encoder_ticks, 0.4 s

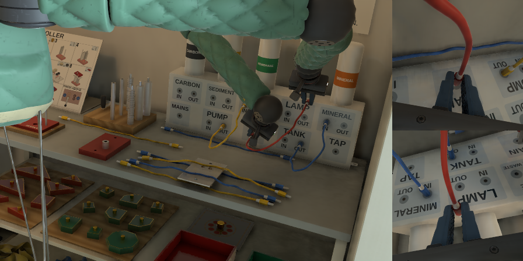R joints 93 34 -114 85 76 -30 27, 992 -118 1065, 52 37 -77, -58 81 0, 12. L joints 85 3 -125 70 -117 87 -75, 896 11 907, 34 63 -70, -54 74 41, 13. Torso joints 861. Base. Camera -171 -1197 1535, 53 77 -37, 84 -53 9
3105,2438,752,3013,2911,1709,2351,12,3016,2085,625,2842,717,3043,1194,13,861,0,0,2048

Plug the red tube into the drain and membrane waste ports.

3104,2437,752,3012,2911,1709,2352,1,3008,2082,622,2831,714,3035,1193,0,862,0,0,2048
